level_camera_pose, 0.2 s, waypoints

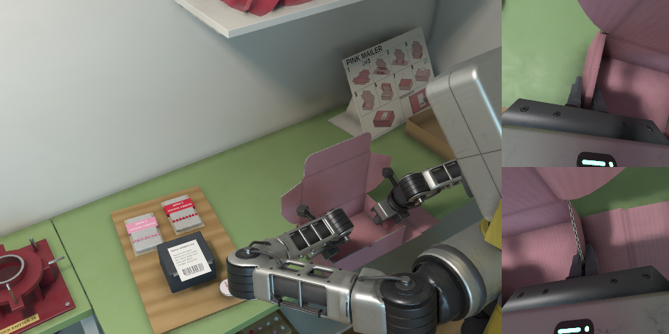R 348 1040 1047, -23 90 37, 85 0 53, 3. L 147 1030 919, -18 90 41, 85 -7 53, 14. Base. Camera 1060, -1 63 78, 100 2 0
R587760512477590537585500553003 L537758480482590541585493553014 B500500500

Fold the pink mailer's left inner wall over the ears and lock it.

R588762512477590537585500553000 L536757480482590541585493553000
